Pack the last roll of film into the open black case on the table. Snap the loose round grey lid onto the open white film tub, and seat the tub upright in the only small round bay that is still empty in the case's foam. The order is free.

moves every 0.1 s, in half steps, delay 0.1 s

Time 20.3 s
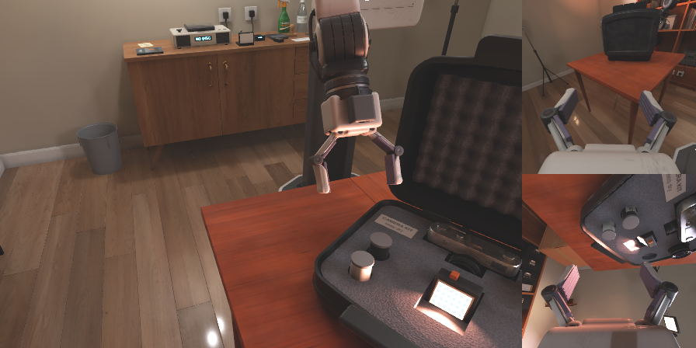C532 R532575359510583446598499518096e523484453 L700574495456507411412513545096e739498571

hold
hold
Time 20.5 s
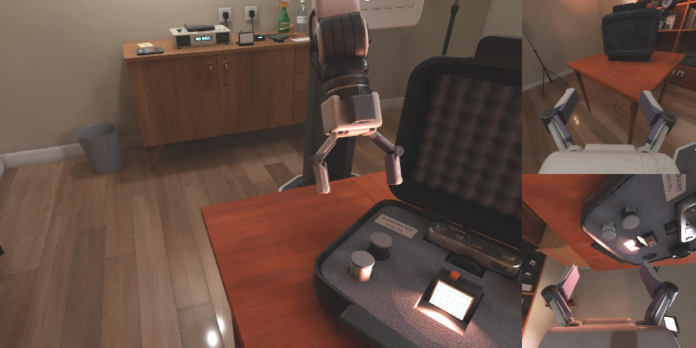C532 R532575359510583446598499518096e523484453 L700574495456507411412513545096e739498571

hold
hold
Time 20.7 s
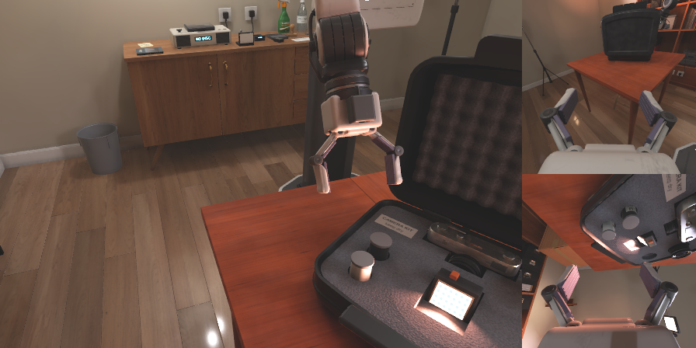C532 R532575359510583446598499518096e523484453 L700574495456507411412513545096e739498571

done
